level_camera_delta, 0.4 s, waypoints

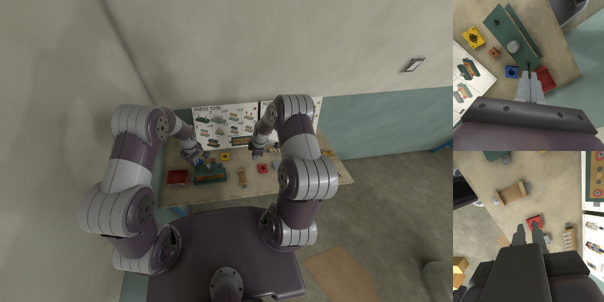R 157 710 451, 0 100 0, 5 0 100, 18. L -163 674 398, 0 100 1, -64 1 -77, 4. Camera 881, 0 82 57, 100 0 0

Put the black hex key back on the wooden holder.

R500500500 L500502499500516500496
